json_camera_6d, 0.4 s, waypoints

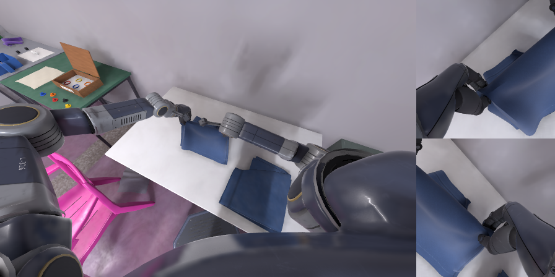R 83 -21 677, 0 56 83, 20 -81 55, 3, tips 17 41 123, 21 60 126, 4 59 125, -13 53 121, -28 55 109. L -116 -81 718, -1 55 83, -48 73 -49, 1, tips 17 -44 122, 20 -61 126, 4 -60 125, -13 -55 122, -28 -56 109. Base. Head -15 56. Camera 1490, 0 -56 -83
{"right": {"position": [0.083, -0.021, 0.677], "rotation": [-0.980, -0.165, 0.113, 0.201, -0.813, 0.547], "gripper": 0.003, "thumb": [0.017, 0.041, 0.123], "index": [0.021, 0.060, 0.126], "middle": [0.004, 0.059, 0.125], "ring": [-0.013, 0.053, 0.121], "little": [-0.028, 0.055, 0.109]}, "left": {"position": [-0.116, -0.081, 0.718], "rotation": [0.876, 0.404, -0.263, -0.483, 0.727, -0.488], "gripper": 0.001, "thumb": [0.017, -0.044, 0.122], "index": [0.020, -0.061, 0.126], "middle": [0.004, -0.060, 0.125], "ring": [-0.013, -0.055, 0.122], "little": [-0.028, -0.056, 0.109]}, "base": [0.000, 0.000, 0.000], "head": [-0.262, 0.976]}

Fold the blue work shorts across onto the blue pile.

{"right": {"position": [0.084, -0.046, 0.637], "rotation": [-0.980, -0.165, 0.115, 0.201, -0.813, 0.547], "gripper": 0.000, "thumb": [0.019, 0.067, 0.110], "index": [0.020, 0.041, 0.119], "middle": [0.005, 0.050, 0.122], "ring": [-0.013, 0.053, 0.121], "little": [-0.028, 0.055, 0.109]}, "left": {"position": [-0.116, -0.107, 0.679], "rotation": [0.876, 0.406, -0.262, -0.483, 0.727, -0.489], "gripper": 0.000, "thumb": [0.019, -0.067, 0.111], "index": [0.020, -0.042, 0.119], "middle": [0.005, -0.052, 0.122], "ring": [-0.013, -0.055, 0.122], "little": [-0.028, -0.057, 0.109]}, "base": [0.000, 0.000, 0.000], "head": [-0.261, 0.976]}
